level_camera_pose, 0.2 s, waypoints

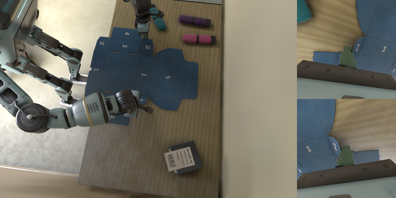R -54 935 274, 16 97 19, -13 21 -97, 0. L -11 935 640, 10 97 -23, -12 -21 -97, 0. Base. Camera 986, 0 95 31, 100 0 0
R487734318516597519487521403000 L497734410510597477488479403000 B500500500

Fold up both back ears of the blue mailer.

R487730323522594526487529405000 L497730406514594469488471405000
